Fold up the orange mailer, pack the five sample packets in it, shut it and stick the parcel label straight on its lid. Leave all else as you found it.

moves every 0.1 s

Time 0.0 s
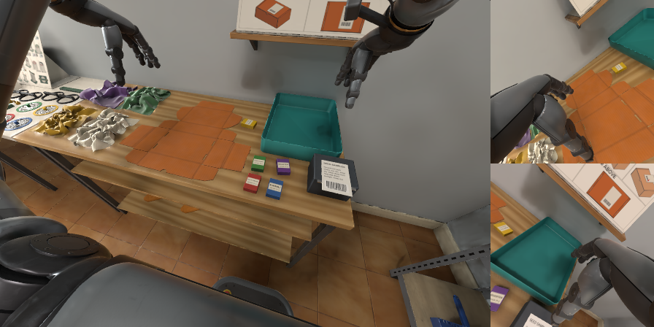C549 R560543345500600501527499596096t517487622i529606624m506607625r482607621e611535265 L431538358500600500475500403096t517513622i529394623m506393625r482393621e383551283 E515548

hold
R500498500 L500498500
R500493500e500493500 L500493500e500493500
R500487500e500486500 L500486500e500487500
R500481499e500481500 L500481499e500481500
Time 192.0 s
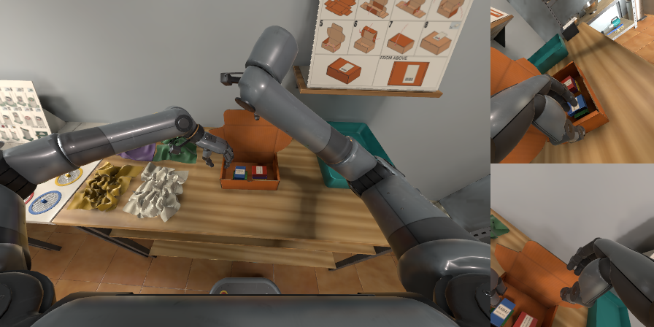C550 R506569363501599511504489599034t517522624i526572625m506572625r485572621e573578300 L475621346500600500400500495037t517481624i526428625m506428625r485426621e389557284 E500550

R482502530 L504511505t500496500i500505500m500505500r501506499
R493511515 L502505502t500496500i500505500m500505500r501506500
R500516504502500501500 L501502500t500496500i500505500m500505500r501506500
R502518501 L501501499t500496500i500505500m500506500r500505500
R501517502 Lt500496500i500505500m500506500r501506500
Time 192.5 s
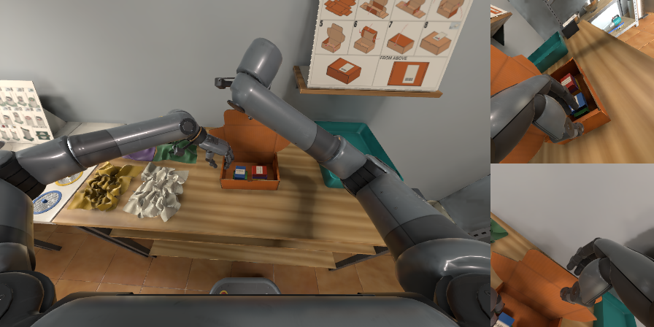C550 R503576370500599512504488599034t517522624i526572625m506572625r485572621e569578301 L475623347500600500400500495023t517476624i525436625m506436625r486435621e390559285 E500550

R500517502 L500501500t500495500i500505500m500506500r501506500
R499514502 Lt500495500i500505500m500506500r500505500
L500501500t500495500i500505500m500506500r501506500
Lt500495500i499505500m500506500r501506500
Lt500495500i499506500m500506500r501506500
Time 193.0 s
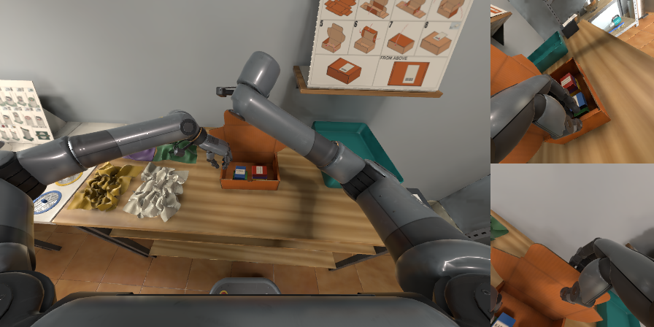C550 R503581370500599512504488599034t517522624i526572625m506572625r485572621e570581300 L475624347500600500400500495008t517469624i524443625m506445625r487444621e390559285 E500550

Lt500495500i499506500r500505500
Lt500495500
Rt500503500i500498500m500497500r500497500 Lt500495500
Rt500505500i500495500m500495500r500495500 L500501499t500495500
Rt500505500m500495500 L500503499t500495500m500501500
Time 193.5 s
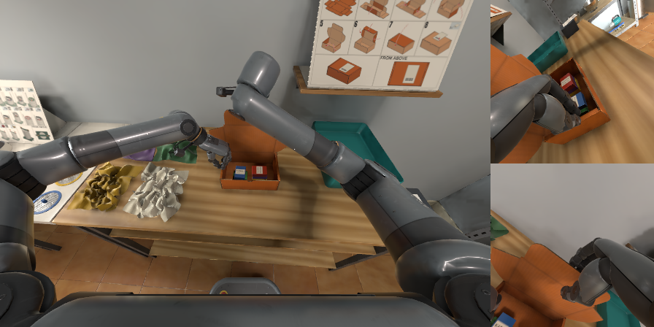C550 R503581370500599512504488599029t517524624i526570625m506570625r485570621e570581300 L475624347500600500400500495000t517462624i524448625m506448625r487448621e390559285 E500550

Rt500505500i500495500m500495500r500495500 L500504500t500496499i500503499m500502499
Rt500504500i500495500m500495500r500495500 L500503500t501486495i499509497m500505498
Rt500504500i500495500m500495500r500495500 L500503500t502485494i499509496
Rt500504500i500495500m500495500r500495500 L500503500t501492497i500506498m500502499
Rt500504500i500495500m500495500r500495500 L500504500t501498500i500502499m500499500
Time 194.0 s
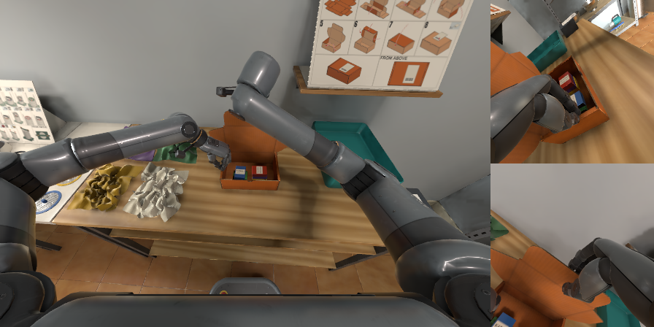C550 R503580370500599512504488599014t517531624i525562625m506562625r486562621e570581300 L475626347500600500400500495000t516458623i524449625m506450624r487448621e391560285 E500550

Rt500504500i500495500m500495500r500495500 L500504500
Rt500504500i499495500m500495500r500495500 L500503500t500498499i500502499
Rt500505500i499494500m500495500r500495500 L500503500t500498499
Rt500505500i499494500m500494500r500495500 L500504500
Rt500505500i500495500m500495500r500495500 L499504500m500501500
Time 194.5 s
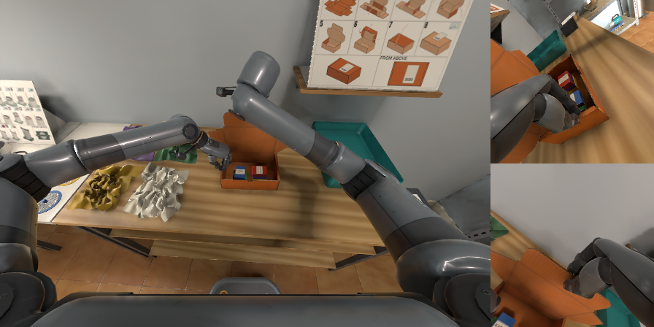C550 R503580371500599512504488599001t517537624i524554625m506554625r487554621e570581300 L476628347500600500400500495000t516460623i524448625m506450624r487448621e391561286 E500550

Rt500502500i500498500m500498500 L499504500
Rt501513496i499493497m500497498r500497499
Rt503525489i499486494m500494496r500496498 Lt501497499i500503499
Rt505533482i499482490m500491494r500494497
R500501500502500500500t505532484
R501501500511500500500t505532484i498481491m500490495
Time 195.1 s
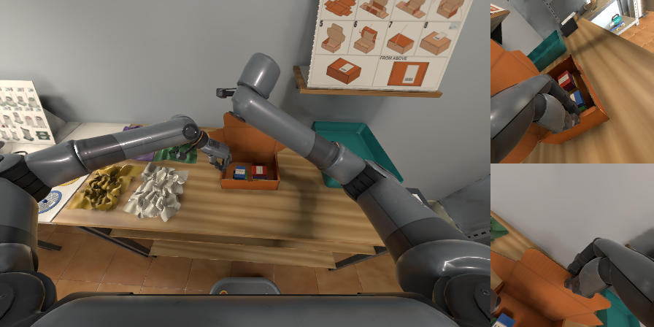C550 R503581371500599516503484599000t517539623i524552624m506553624r487553621e571581300 L476628347500600501400500495000t517460623i524449625m506451623r487448621e391561286 E500550

R501502500521500499500r500495498e519510489
R500503499526500499500
R501504499527501500500
R501507499527501500500
R501511498527500499500i498480490r501493497e517512483
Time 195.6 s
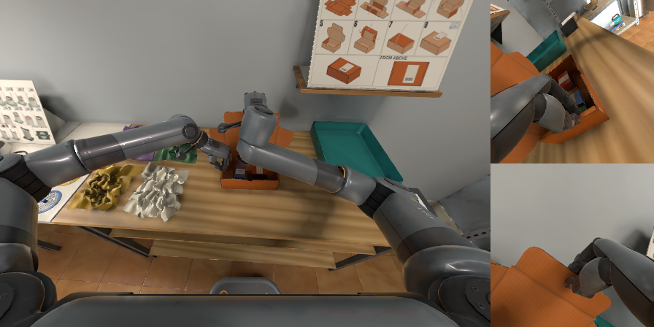C550 R503580371502583556503444583000t516540623i524553625m506553625r487554622e580588292 L476627347500600501400500495000t517460623i524449625m506451624r487448621e391561286 E500550

R501515498527500499500e516511483
R501519499527500500500e511512484
R501522500527501500500e507512487
R501524501527501499500e503510491
R501525502527500499500e499508494
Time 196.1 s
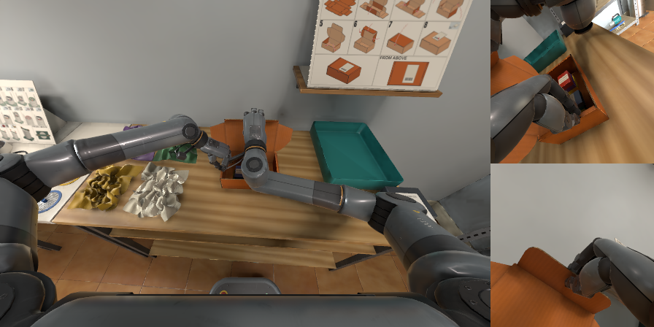C550 R503586370503539592501408539000t516541623i524553625m506554625r487555622e586593286 L476627348500600501400500495000t517460623i524449625m506451624r487448621e391561286 E500550

R501525502526500500500e494506498
R502526502525500500500e488506502
R501526502524500499500e483506504
R501526502518500499500
R501525502510499500500
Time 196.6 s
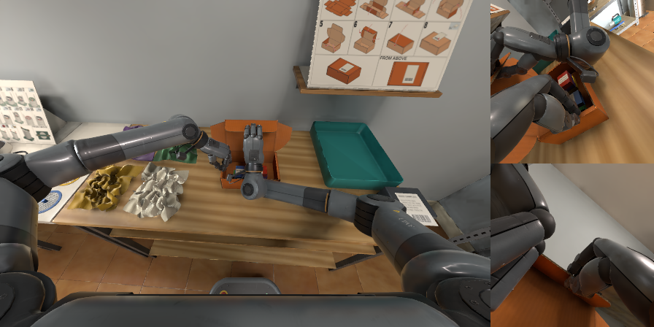C550 R503597370503498600500400498000t516540623i524553625m506553625r487553621e579596287 L476628347500600501400500495000t517460623i524449625m506451624r487448621e391561286 E500550

R502517503504500500500
R502509503
Li500504499m500502500r500504500
Li500505499
R502505503t504525489i499484493m500492496r500496498
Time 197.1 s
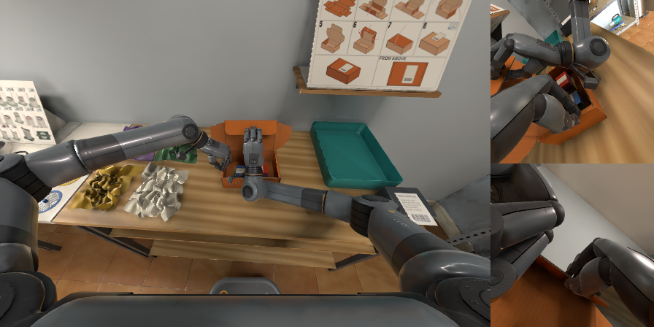C550 R503599370503495600500400495000t516539623i524553625m506554625r487553621e577597287 L476628348500600501400500495000t516460623i524450625m506451624r487451622e391561286 E500550

R502501500494501500500t501509497i500495498m500497499r500499499
R502496497491500501500t500499500i500501500m500501500r500501500 Lt500497499i500501499m500498500r500497499
R501492494490500501500t500499500i500501500r500501500 Li500500499m500498500
R501490493491501500500t500499500i500502500m500502500r500502500 Li500502499m500501500r500501500
R500490492489500500500t500498500i500502500m500502500r500502500 Lm500501500
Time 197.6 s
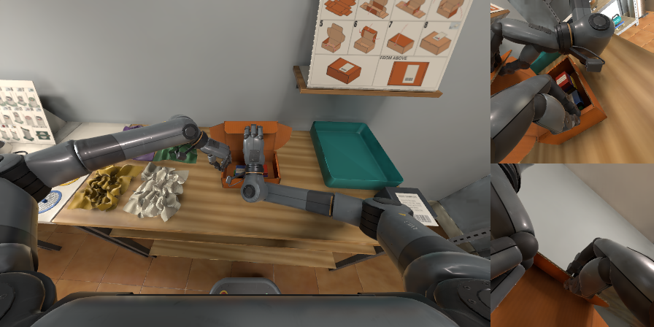C550 R503595366503509600500400509003t516537624i524556625m506556625r487555621e582597284 L476628347500600500400500495000t516462624i524451624m506452624r487451621e391561286 E500550

R500490492488500500500t500495500i501507500m500506500r499508500
R500490491488500500500t500490500i501512499m500513500r499515501
R500490490488500501500t500489499i501515498m500515499r499511499
R499490482493500501500t500492500r499508499
R499491474497501500500i500504500m500503500r500502499e506502494
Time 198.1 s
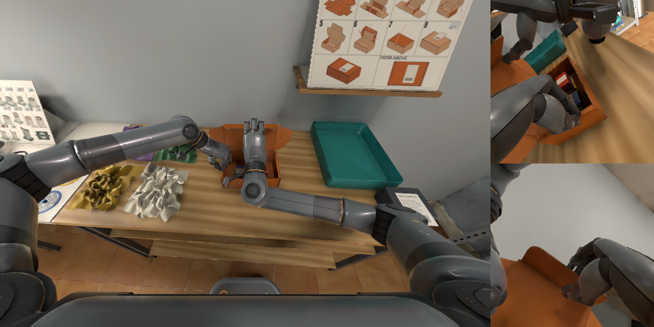C550 R503590360502527596501404527029t516526623i526571623m506571624r485569621e587597280 L476628347500600500400500495000t516462624i524452624m506453623r487453621e391561286 E500550

R502493471495501500500i500499501m500498500e508501492 L498501500
R505494473489500500500e510502489 L497498500
R513499477478500501500e514503485 L496492500i500500499
R520502481467501501500i500499500e514502485 L496485500
R523504483462500501500e511500488 L497483500t500497498i500497500m500498500r500496500
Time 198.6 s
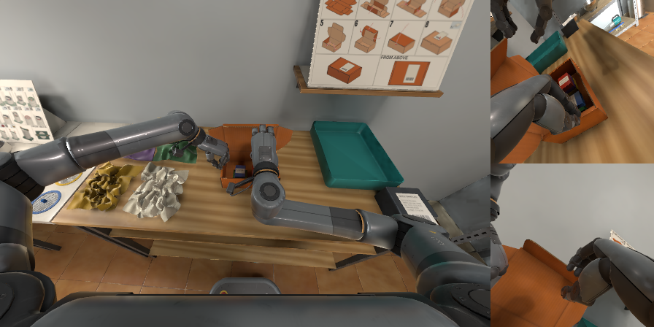C550 R510590345502563577503423563029t516524624i526570624m506569624r485570621e594598274 L474623347500600500400500495000t516462624i524452624m506452624r487452621e390559285 E500550

R523506484461500501500e508498493 L496483500500499500500i500496500
R527507488466499500500 L492482499501493498500i500497500
R531507493472498500500 L486481498502485495500i500497500
R538508500480497500500 L479480497504475491500i500498500
R543508505488496501500 L474479496505467489500
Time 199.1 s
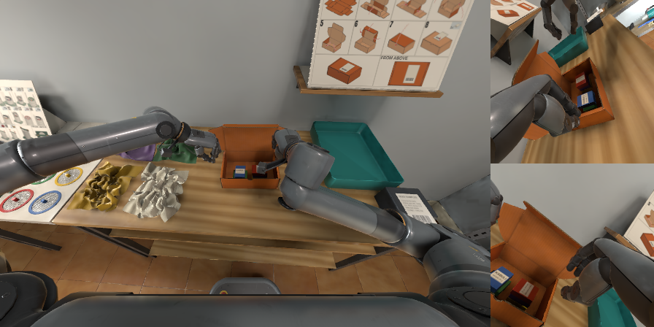C550 R528596340499594535499465594029t516524624i526570624m506569624r485570621e603595266 L467613346509599506407510466000t515462623i524451624m506450624r487449621e382553275 E500550

R543508507491497501500 L474480495505466489500
R541507507492497501500 L476481495505468489500
R529505506495497500500 L484487496504477491500e488493466
R512502503498499500500e508492493 Lt501496499
L499500501
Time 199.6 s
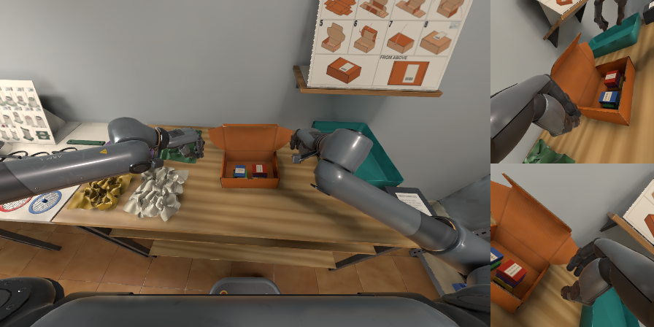C550 R542598343496597526495474596029t516524624i526570624m506569624r485570621e614587254 L459605345519597518429526434000t515462623i524452624m506450624r487449621e373545256 E500550

hold
L500501500
hold
hold
L500500499i500497500
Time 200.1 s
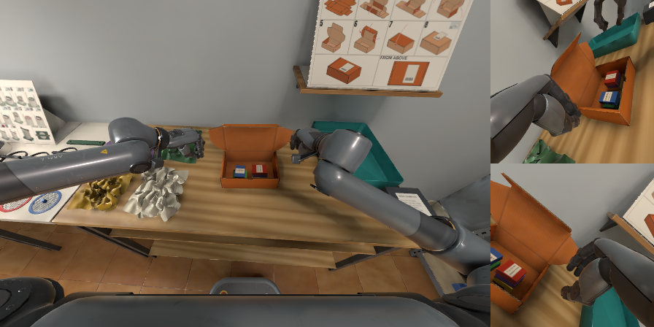C550 R542598343497597526495474596029t516524624i526570624m506569624r485570621e614587254 L459606345518597518429525434000t515462623i524452624m506450624r487449621e373545256 E500550

Li500497500
L500500499i500497500
Li500498500
Li500498500
R503501503500501503500t500499500i500501500m500501500r500501500 L498499503498497497500t501497499i500497500
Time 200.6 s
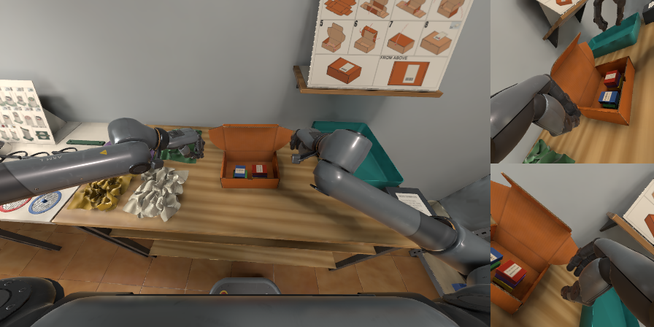C550 R542598343496597526496474596029t516524624i526570624m506569624r485570621e614587254 L459606345519597517430526434000t515462623i524451624m506450624r487449621e373545256 E500550

R511502513497503514500 L493497515491486487500t500503500i501491501m500494501r499494500
R520504523495505526500 L488495526485476477500t500512501i502482502m500489501r499490500
R525504527494506531500 L485495529482472473500t500516501i502480501m500481501r499486500
R526504528494506531500 L484495529482471472500i502483500m500485500r499491500
R524504527495506531500 L484495529482471473500t501507500i501492499r499491500
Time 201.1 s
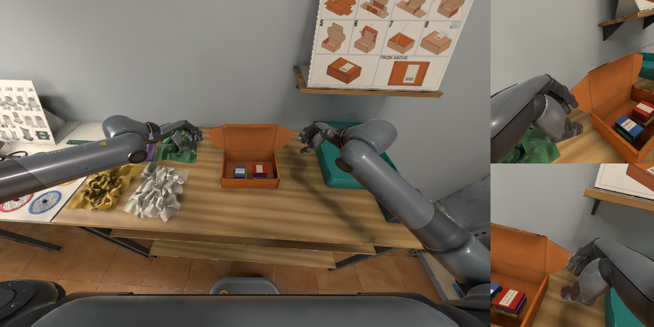C550 R552600355451585519515487598031t516523624i526570624m506570624r485570621e613592247 L453603358555583507480521404030t516477624i526429626m506431625r486435621e373549257 E500550

R522505526495506530500 L486496528482472474500r499494500
R516506525496505526500 L492499526485476477500t501501500i500500499
R506507524497505520500 L500502523489481482500r500498500
R491508521498503510500 L511505520494490491500t500499500i500501500
R479508517 L520507516498497497500
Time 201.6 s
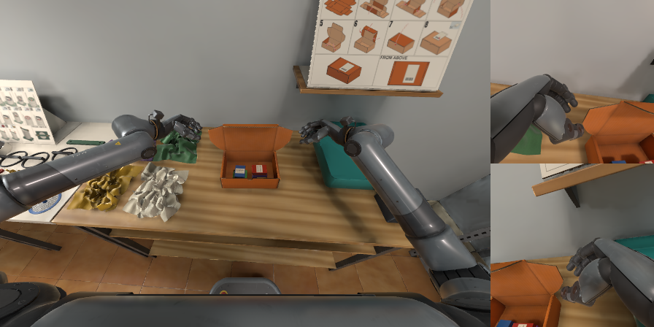C550 R554603368425564518524500597031t516523624i526570624m506570624r485570621e607599250 L454603371576564512516499401032t517478623i526429625m506430625r485429621e376562261 E500550

R476505512 L524506510
R477502506 L523503503
R479500502 L522500499
R480500501 L520500498
R488500500 L511500499
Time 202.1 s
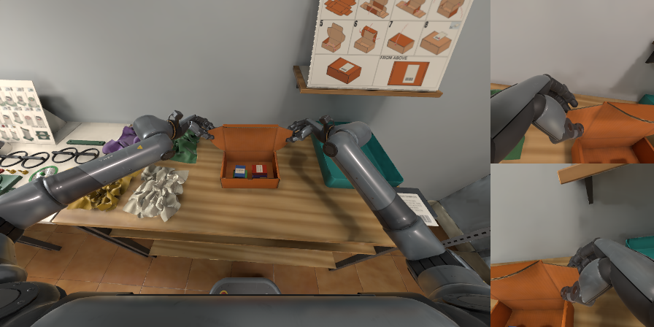C550 R543604371426564518524500597031t516523624i526570624m506571624r485570621e601602256 L465604373576564512516500401031t516477623i526429625m506430625r485429621e381572267 E500550

L503500500
hold
hold
hold
hold
L500501501
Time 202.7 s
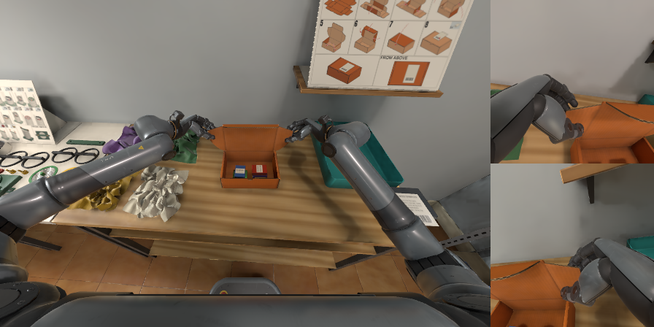C550 R542604371425564518524500597031t516523624i526570624m506571624r485571621e601602256 L466604373576564512516500401031t516477623i526429625m506430625r485429621e382572267 E500550

R500500500
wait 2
Rt500504500i500498500m500497500r500497500 Lt500497500i500504500m500503500r500504500
Rt500506500i500496500m500495500r500495500 Lt500495500i499506500m500505500r500505500
Lm500505500r500505500
Rt500505500i500496500m500495500r500495500 Lt500496500i499506500m500505500r500505500
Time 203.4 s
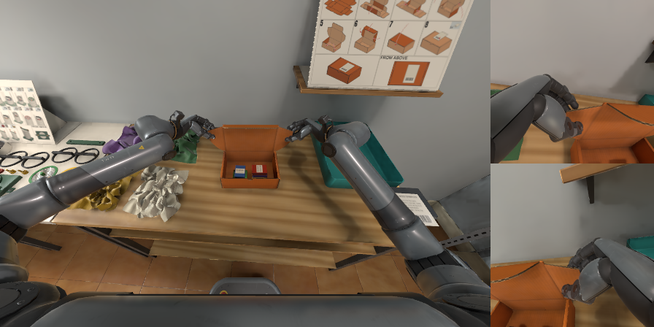C550 R542604371426564519524500597024t516527624i525568624m506568624r486567621e601602256 L466604373576564512516500401024t517474623i525434625m506433625r486433621e382573268 E500550

Rt500505500i500496500m500495500r500501500 Lt500496500i499506500m500505500r500505500
Rt500505500i500496500m500495500 Li499506500m500505500r500505500
Rt500505500i500496500m500499500 Lt500496500i499506500m500505500r500505500
Rt500505500i500496500m500501500 Lt500496500i499506500m500505500r500505500
Rt500505500i500496500 Lt500496500i499507500m500505500r500505500
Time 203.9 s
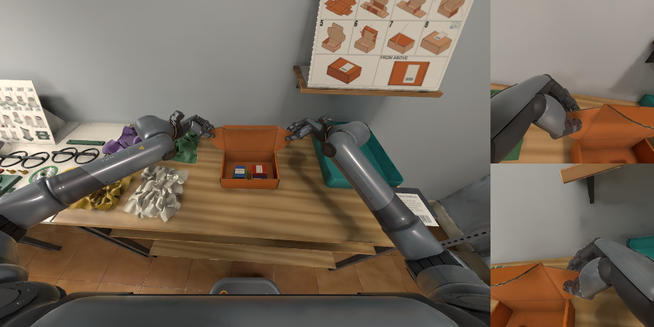C550 R542604371426564519524500597011t516535624i525561625m506563625r486568621e601602256 L466604373576564512516500401009t517468623i524443625m506442625r486441621e382573268 E500550

Rt500505500i500496500 Lt500496500m500505500r500505500
Rt500505500i500495500 Lt500496500i500504499m500505500r500506500
Rt500504500i500495500 Lt500495500m500504500r500502500
Rt501503498i500499499m500498499 Lt501496499i500504499m500501499r500502499
Rt501508496i500496498m500496499r500499500 Lt501488496i499507498m500502498r500503499
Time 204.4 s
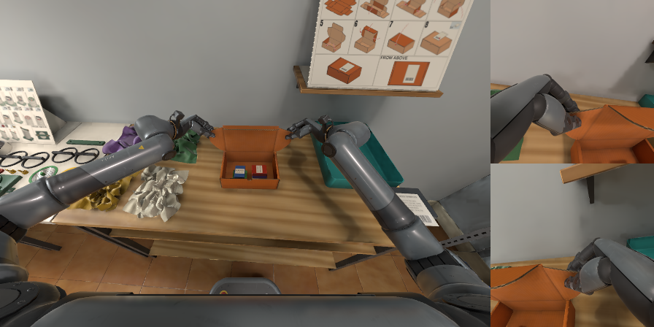C550 R542604371426564519524500597003t517541624i524557625m506564625r486568621e601602256 L466604373576564512516500401001t517465624i524449625m506447625r487446621e382573268 E500550

Rt502515493i499492496m500495498r500498500 Lt502482493i499511496m500504497r500504498
Rt502516493i499490496m500495498 Lt502481492i499511495m500505497
Rt502514494r500498499 Lt502488495i499508496m500503498r500503499
Rr500498499 Lt502486495i499509496m500504498r500502499
Lt502484494
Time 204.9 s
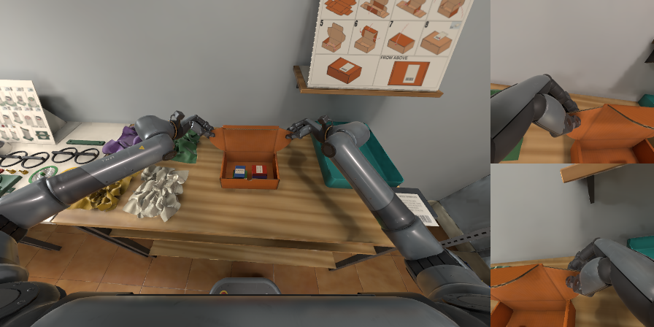C550 R542604371425564518524500597000t516544622i524557624m506561624r486564620e600602256 L467604373576564512516500401000t517464623i524450624m506447624r487447621e382573268 E500550

Lt502482493i499510495
hold
R500500499500502500500 L500500499500497500500t502483494i499510496
R499500496500510500500 L500501493500487501500t503482494i499511496m500504498
R498500492500518500500 L501502488499478501500
R497500489500523500500 L502502486500474500500m500505498
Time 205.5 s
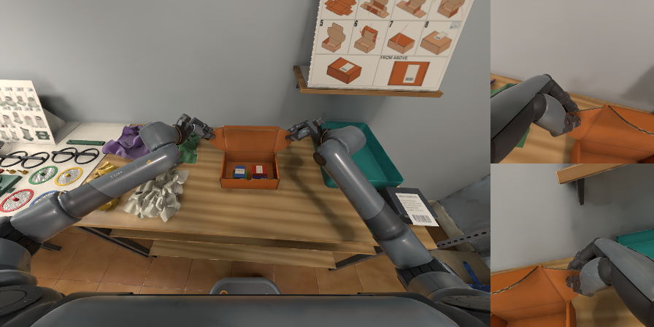C550 R542604370429564529538500593000t516544622i524557624m506561624r486565620e597607253 L467604371572565525533500406000t517463623i524450625m506447624r487447621e384581264 E500550

R496500489500525500500 L503503486500472500500
R494500489500526500500 L506503486500472500500
R491501487500526500500t504513495m500494498 L509504486500473500500e528530505
R487500486500523500500 L513504485499476500500e529524510
R483501486500520500500 L516505485499479499500e531521511
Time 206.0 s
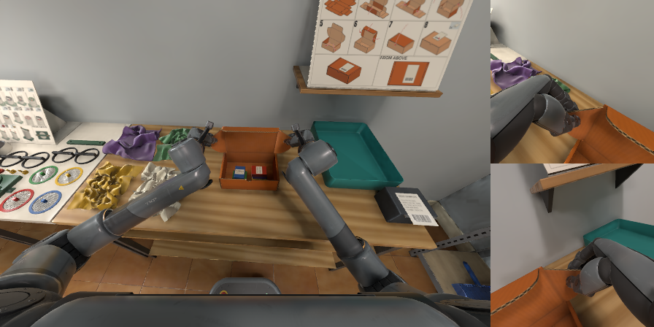C550 R540604364450564558576500565000t516544622i524556624m506563624r486566620e579618248 L469604364551565557574501433000t516463623i524450625m506446625r487446621e397599264 E500550

R481503487500515500500 L519506486500484499500
R480505488500511501500t503511496m500494497 L520508487500489500500i499513495m500506497r500501500
R480507489501509501500e485505498 L520511488500491500500i499515494
R481510490502507500500 L518514488501493500500
R484512489503504500500m500499500 L515517488502495500500t500483494i499514494m500503499r500501500
